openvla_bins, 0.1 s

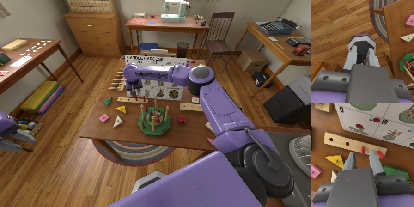R -139 -78 761, -9 40 91, 95 -26 20, 34. L -440 134 373, 0 62 79, 61 -63 49, 27. Base. Camera 1426, 0 -61 -79

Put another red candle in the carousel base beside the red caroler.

128 130 131 128 128 128 94 128 128 128 128 128 128 73 128 128 128
